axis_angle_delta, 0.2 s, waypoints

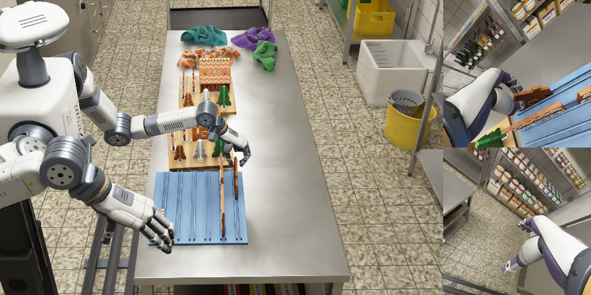R 365 -507 1430, 0 0 -100, 100 0 0, 96, tips 15 -12 123, 21 106 124, 4 106 125, -13 107 122, -28 104 102. L 592 313 984, 0 0 -100, -100 -1 0, 21, tips 15 -29 125, 24 -65 126, 6 -65 126, -10 -40 66, -21 -39 60. Base. Camera 511 -1254 2189, 1 81 -59, 100 -1 1

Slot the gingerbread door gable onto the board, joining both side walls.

right position: 0.0 0.0 0.0
left position: 0.0 0.0 -0.2; rotation: 0.30 -0.93 0.19 0.1; gripper: 2.1; thumb: 0.0 0.0 0.0; index: 0.0 0.0 0.0; middle: 0.0 0.0 0.0; ring: 0.0 0.0 0.1; little: 0.0 0.0 0.0
base: 0.0 0.0 0.0
